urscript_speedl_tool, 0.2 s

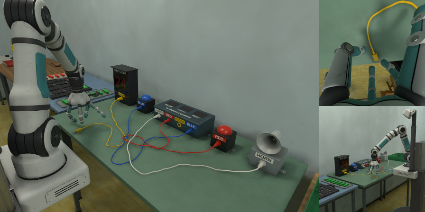R -398 517 983, 0 100 0, -29 0 -96, 50, tips 0 -33 146, 113 -36 129, 19 27 146, -20 27 146, -113 -37 129. Base. Camera 582, 1 41 91, 100 -2 0

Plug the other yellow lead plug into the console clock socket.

speedl(in_tool([-0.002, 0.000, 0.025, 0.00, 0.00, 0.00]), a=5)
rq_move(173)
set_thumb([0.000, 0.000, 0.000])
set_index([0.000, 0.000, 0.000])
set_middle([0.000, 0.000, 0.000])
set_ring([0.000, 0.000, 0.000])
set_little([0.000, 0.000, 0.000])
set_base([0.000, 0.000, 0.00])
